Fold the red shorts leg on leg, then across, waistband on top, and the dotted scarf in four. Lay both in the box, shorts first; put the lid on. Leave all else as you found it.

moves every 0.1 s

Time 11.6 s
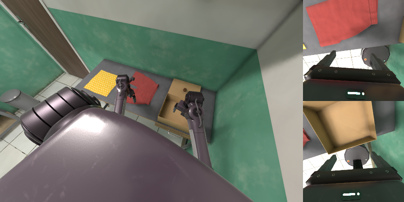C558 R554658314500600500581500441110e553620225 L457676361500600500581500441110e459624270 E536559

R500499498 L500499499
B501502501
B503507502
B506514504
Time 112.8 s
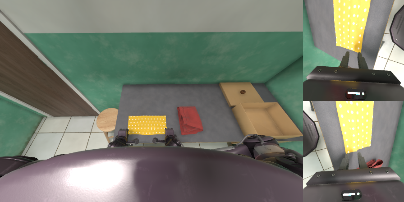C558 R529680296500582557500443582026e606603259 L460680295500582557500557418026e397602215 E500558

R492501514491500500500e506504474 L507501515491500500500
R492502517489500500512e501509468 L508502518488500500512
R492502517488500500500e491516467 L508502517488500500500
R493501516488500500510e479522466 L507502516488500500506
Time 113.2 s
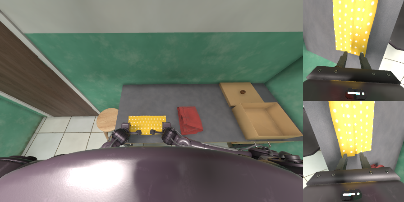C558 R525681303500590543500457590038e605607246 L464681303500590543501543410038e402608218 E500558

R494501515488499500500e463529464 L506502515487501500500
R495503515486499500506e447532466 L506502514486501500506
R496504513485500500500e437529475 L507503513485500500500
R496504512485500500506 L507504511485500500506
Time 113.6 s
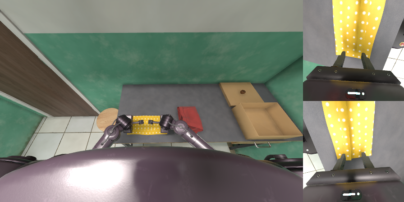C558 R522683310500597523500477597050e584620233 L466682310499597523500523403050e425619218 E500558

R496504510485500499500 L506504509485500500500
R495503507486500499500 L506504506486500500500
R495505505490500500500 L506506505490500500500
R496508504495500500500 L505509504494500500500
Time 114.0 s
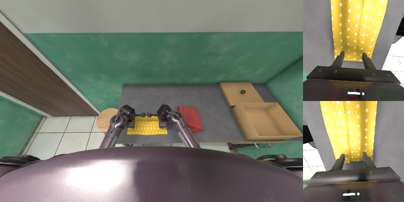C558 R520685313500600502499498600056e562624233 L469685313500600503500503400056e442623225 E500558

R497510503497500500500 L504510503496500500500
R498511503497500500500 L504511501497500500500
R499510501 L502511501
R500508501 L500510500
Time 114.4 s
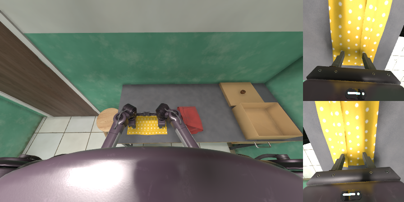C558 R519690314500600498499502600056e560624238 L470690314500600498500498400056e444624230 E500558

R500508499 L499507499500500500500
R500506499 L500506499
R501503499
R501502499 L500502499
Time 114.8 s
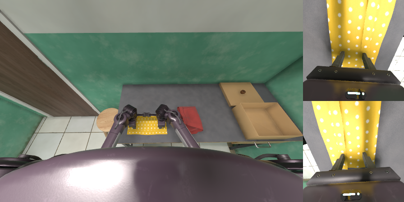C558 R519692315500600498499502600056e561624239 L470693314500600498500498400056e444624231 E500558

hold
hold
L500502499500500500500
R500502499499501500505 L500502499500500500505
R500502498 L500502498
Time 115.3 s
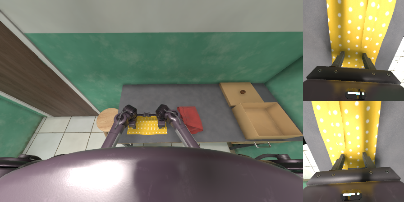C558 R519692315500600499499501600056e561624239 L470693315500600499500499400056e443624231 E500558

R501502497500500500510 L500502497500500500510
R501502496 L500502496
R501502496499500500505 L500502496500500500506
R501502495 L500502495
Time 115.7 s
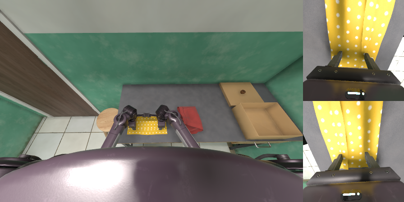C558 R519692314500600499499501600071e561624238 L470693314500600499500499400071e443624230 E500558

R501502495499500500505 L500502495499500500505
R501502494 L500502494
R501502496499500499505 L501502495500500500505
R501502495 L501502494
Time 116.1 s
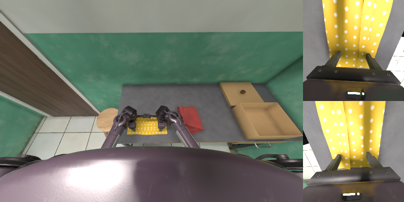C558 R519692313500600499499501600081e562624237 L470693312500600500501500400081e442624228 E500558

R500502496 L500502495
hold
R501502496499500500500
hold
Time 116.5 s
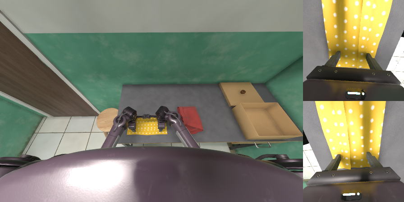C558 R519692312500600499499501600081e562624236 L470693312500600500501500400081e442624227 E500558

hold
R501497497499500500500 L500496497
R501493498500500500475 L500492498499500500490
R500493502 L500493502500500500475
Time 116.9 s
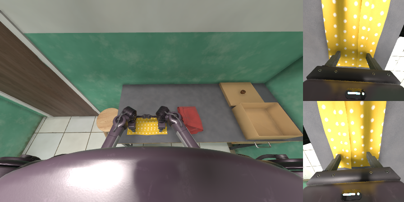C558 R520692311500600499499501600081e562624235 L470692311500600499500499400081e443624227 E500558

R500497505 L501497505
R499499507 L501499507
R499499507 L500499507
R500501504 L500501503
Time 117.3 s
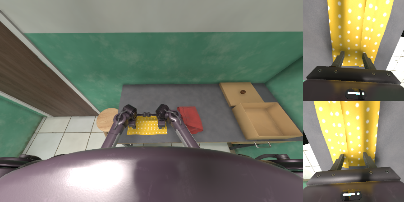C558 R519690314500600499499501600056e561624237 L470690314500600499500499400056e443624229 E500558

R501504500 L500504500
R501507498 L500507499
R501508499 L500508499
R500505500 L500505499
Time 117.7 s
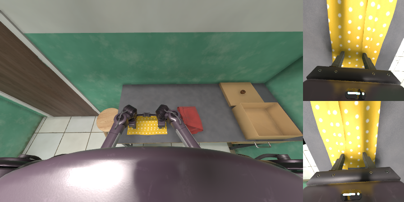C558 R519693315500600500499500600056e562624239 L470693315500600499500499400056e443624231 E500558

hold
hold
R500505498500500500504 L500505498500500500504
R500505497500500500507 L500505497500500500508
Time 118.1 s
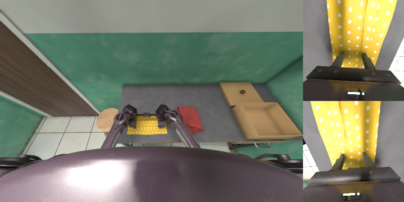C558 R519693315500600500499500600056e561624240 L470693315500600499500499400056e443624232 E500558

L500504496
R500505496500500500508 L500505495500500500507
R500505494
R500505493499500500505 L500505493499500500505
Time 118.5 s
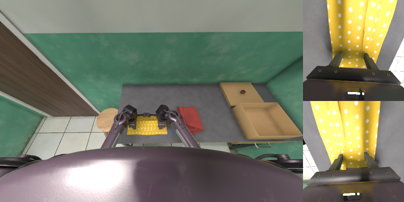C558 R519692315500600500499500600067e562624238 L470693315500600500501500400067e443624230 E500558

hold
R501505493 L500505492
R501505493
hold
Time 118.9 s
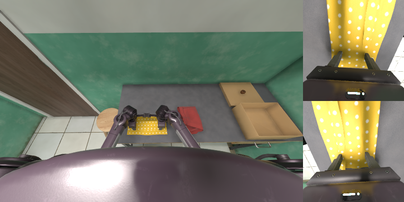C558 R519692314500600500500500600071e562624238 L470693314500600499501499400072e443624229 E500558

hold
hold
R500504493499500500505 L499504493500500500505
R500504491500500500510 L499504491500500500510
R501504491 L500504491
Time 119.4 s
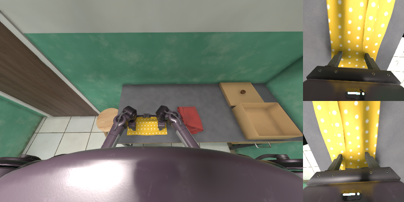C558 R519692313500600500500500600071e562624236 L470692312500600500501500400071e442624228 E500558

R501504492499500499515 L500504492500501500515
R501504493 L500504493
R501504494500500500505 L499504494499500500505
R501504494 L499504494
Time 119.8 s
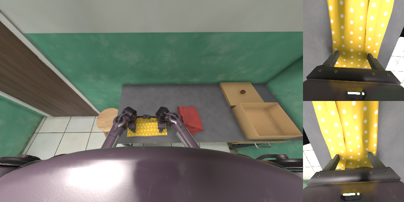C558 R519692311500600500500500600090e563624236 L470693311500600500500500400090e442624227 E500558

R501504495499500500505 L500504493500500500506
R501504494 L500504493
R501504495499500500504 L500504494499500500505
R500504494 L499504494
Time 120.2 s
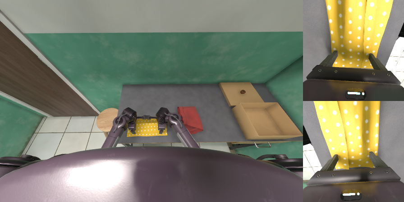C558 R519693310500600500500500600100e564624235 L470693310501600500501500400101e442624226 E500558

R500504494499500500505 L499504494500500500504
R500504493 L500504493
R501504494499500499505 L500504494499500501505
R501504494 L500504494
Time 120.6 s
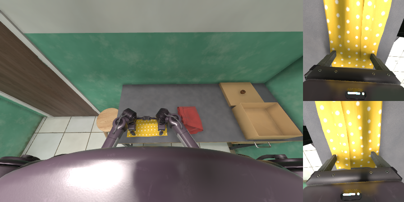C558 R519693309500600500500500600110e564624234 L470693309500600500501500400110e441623225 E500558

R501504495 L499504495
hold
hold
hold
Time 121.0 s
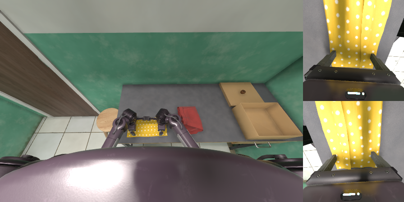C558 R519693309500600500500500600110e564624234 L470693308500600500501500400110e441623225 E500558

R501497496 L499497496
R501491497 L499491497
R500487501 L500487500
R500489502501501500493 L500488502501499500493
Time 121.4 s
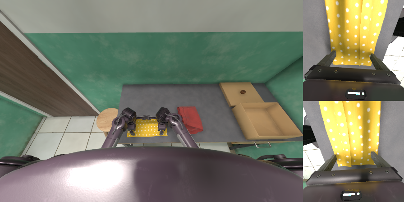C558 R519689308500600500500500600110e563624232 L470689308500600500501500400110e442623224 E500558

R500492503501508500500 L500491503501492500500
R501494504500515500485 L500494503500485500485
R500495504500518500500 L500495504500482500500
R500495504500519500493 L500495504500482500478
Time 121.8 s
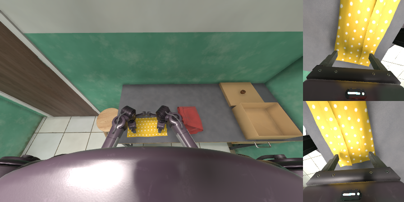C558 R519686310500600500522500598089e561624232 L470686310500600500523500403093e443623224 E500558

R501495504500519500500 L499495504500482500500
R502495505500518500492 L499496504500482500493
R502496505500518500500 L498496505500481500500
R502496506500518500493 L498496505500481500492
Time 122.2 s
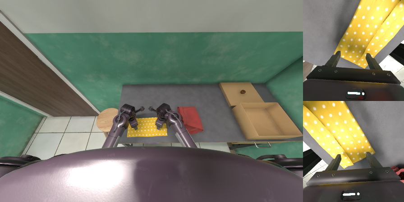C558 R520684313500600499549500587074e560624233 L469684312500600500550500413074e444624226 E500558

R502497506501518500500 L498496505501482500500
R502497506501519500492 L497497506501482500493
R502497507500519500500 L496497506500482500500
R502497507500518500493 L497497506500482500492
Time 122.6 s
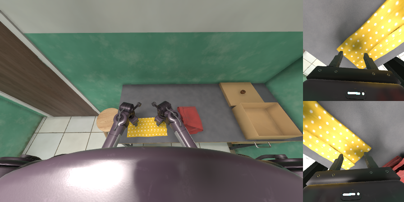C558 R521683316500600500572500570059e559624234 L468683315500600500572500430059e444624227 E500558

R503497508500518500500 L497497507500481500500
R503497508500518500493 L496498507500481500493
R504498508500518500500 L496498507500482500500
R504498508500518500492 L496497508500482500492
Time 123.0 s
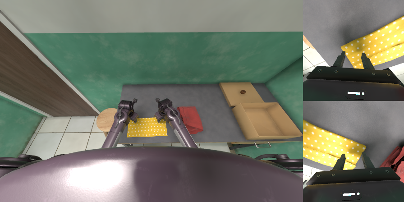C558 R523682320500600500588500547044e558624236 L466682319500600500589500454044e445624230 E500558

R504498509500518500500 L496498508500482500500
R503498510500518500492 L496499508500482500493
R503499510500519500500 L495498509500482500500
R504498511501519500493 L495498509500482500492
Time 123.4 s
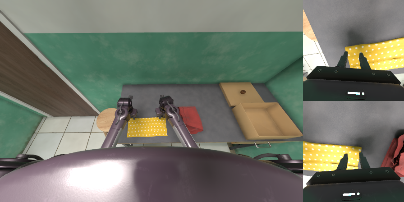C558 R524682324500600499597500523035e557624240 L464682323500600500597500477036e446624234 E500558

R505499511501518500500 L495499509500482500500
R505499510500517500500 L495499509500483501500
R503499506500510500500 L497500505500489501500
hold
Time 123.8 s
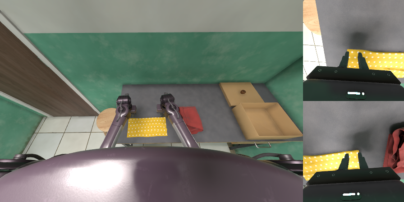C558 R526682328500600500600500500028e556624243 L462682326500600500600500501028e446624238 E500558

L500499499
hold
hold
hold
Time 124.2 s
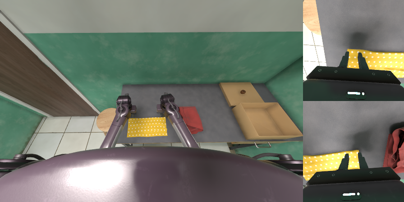C558 R526682329500600500600500501028e556624243 L462682326500600500600500501028e446624238 E500558

R500509498 L499509497
R500517496 L499517494
R500518495 L500518493
R500515496 L500515496
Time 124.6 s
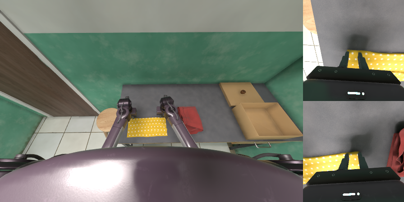C558 R525688327500600500600500501028e555624242 L462688324500600500600500500028e447624236 E500558

R500513497 L500513498
R500510499 L500510499
R500508499 L500508499
R500505499 L500505499
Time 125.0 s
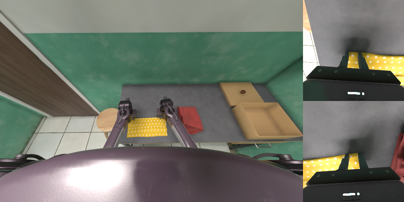C558 R525692327500600500600500501028e555624242 L462693324500600500600500500028e449624236 E500558

L500503499
R500503499
hold
hold
R499502499500500500494 L501502499500500500495
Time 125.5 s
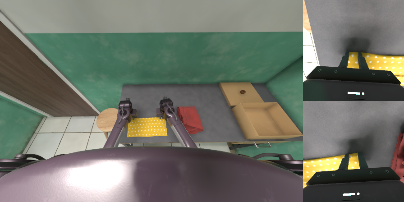C558 R525693328500600500600500501028e555624244 L462693325499600500600501500028e449624237 E500558

R498502499500500500490 L502502499500500499490
R497502499 L503502499500500499490
R496502499500500500490 L504502499500500500490
R496502499 L504503499500500500496
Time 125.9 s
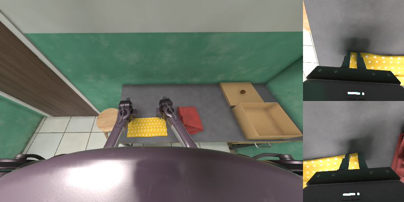C558 R525692328500600500600500501026e555624244 L463693325500600500600500500018e449624237 E500558

R497502499500500501490 L504503499500500500491
R497502499 L504502499
R496502498 L504502499
R496502498 L503503498500500499497
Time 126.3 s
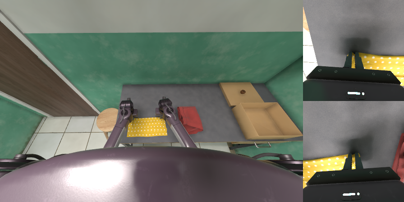C558 R524692328500600500600500501009e555624244 L464693325499600500600501501009e449624238 E500558

R496502498500500500495 L503503498
R496502499 L503503498
R497502499 L504503498500500500495
hold
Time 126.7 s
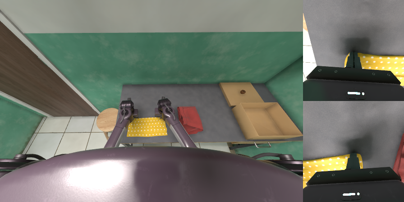C558 R523692328501600500600499501000e555624244 L465693325499600500600501501001e449624238 E500558

hold
hold
R501502499500500501510
R502502499500500501516
R504502499
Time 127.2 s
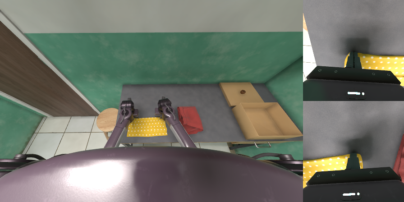C558 R523692328500600500600500501000e554624244 L465693325499600501600501501001e449624238 E500558

R505502499500500500522
R506502498
R506503498500500500506
R506503499
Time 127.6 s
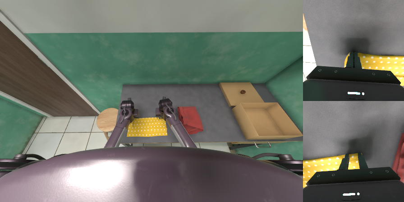C558 R524692328500600500600500501027e555624243 L465693325499600501600501501001e449624238 E500558

R506502499
R504497498
R502492497500501500517
R499492498
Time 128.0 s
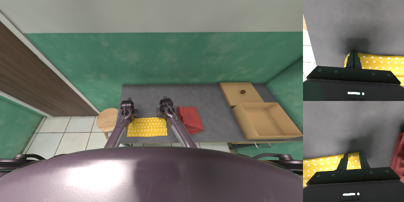C558 R525691327500600500600500501034e555624242 L465693325499600500600501501001e449624238 E500558

R497496499
R496498499
R497499499
hold
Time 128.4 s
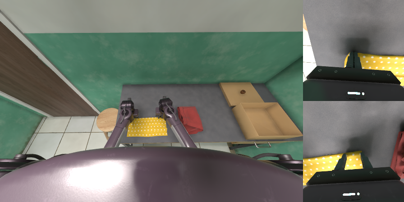C558 R524690327500600500600500500044e555624242 L465693325499600500600501501001e449624238 E500558

hold
hold
R499503499
R498506498
R497507498
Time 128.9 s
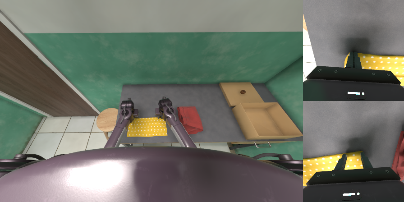C558 R523691327500600500600500500044e555624243 L465693325499600500600501501001e449624238 E500558

R498506498500500500493
R498503499
R498503499500499500490
R497503499
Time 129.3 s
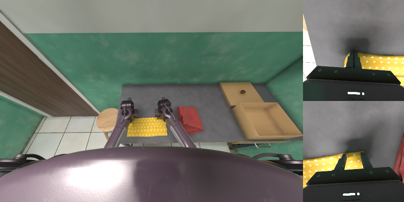C558 R522693327500600500600500500044e555624243 L465693325499600501600501501001e449624238 E500558

R497502499
R497502499500500500490
R497503499500500500490
R497502499
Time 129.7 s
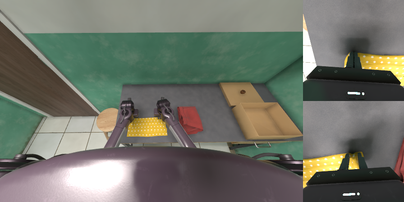C558 R521692327501600500600499501025e555624244 L465693325499600501600501501001e449624238 E500558

R497502499500500501494
R497502499
R497502498500500500495
R496502499
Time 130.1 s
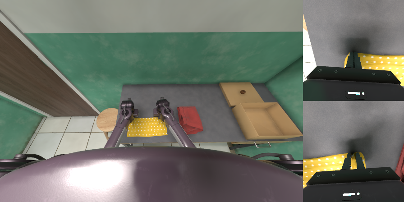C558 R520692327500600500600500501015e554624244 L465693325499600501600501501001e449624238 E500558

R497502499500500500495
R497502499
R498502499500500501497
R497502499
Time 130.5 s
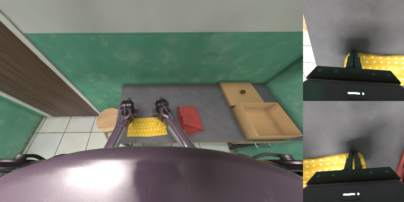C558 R519692327500600500600500501005e554623245 L465693325499600501600501501001e449624238 E500558

R497502498499500500495
R497502498
R498502499
hold
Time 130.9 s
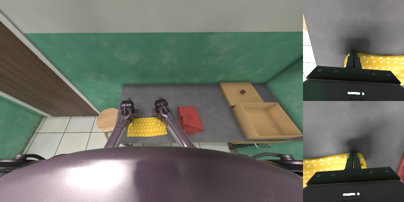C558 R518692327501600500600499501002e553623245 L465693325499600501600501501001e449624238 E500558

R499502499
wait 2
R499499498501500501500 L501499497500501499500
R499496497502500501500 L501495496501501499500
R501492496503500500500 L501491496503500500500
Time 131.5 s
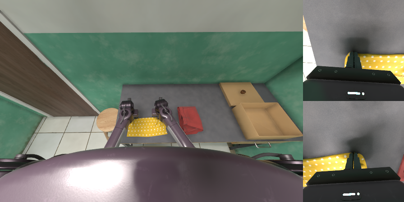C558 R517692326500600500600500501002e554624243 L465692324500600501600500500001e449624236 E500558

R501488495503500500500 L500489494503500500500
R501487493503500500500 L500487493503500500500
R500486492503500500500 L500485493503499500500
R500484491503500500500 L500484491503499500500
